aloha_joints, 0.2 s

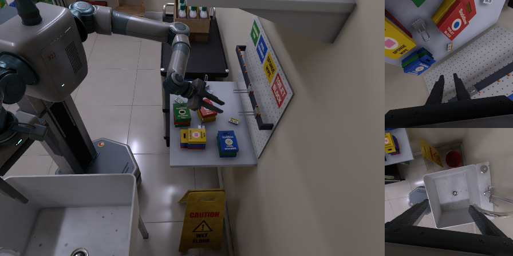R joints 2 114 21 118 -58 97 -145, 387 -463 405, 0 0 -100, 0 -100 0, 128. L joints 79 25 -89 105 23 -98 -109, 761 140 190, 78 29 -55, -9 93 36, 29. Torso joints 767. Base. Camera 803 -638 974, -13 61 -78, 96 28 7
[1.382, 0.438, -1.557, 1.831, 0.407, -1.710, -1.899, 0.23, 0.038, 1.985, 0.365, 2.068, -1.012, 1.696, -2.537, 1.00, 0.767, 0.000, 0.000, 0.000]

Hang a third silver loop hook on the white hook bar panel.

[1.269, 0.431, -1.362, 1.861, 0.531, -1.803, -1.598, 0.23, 0.038, 1.985, 0.365, 2.068, -1.012, 1.696, -2.537, 1.00, 0.767, 0.000, 0.000, 0.000]
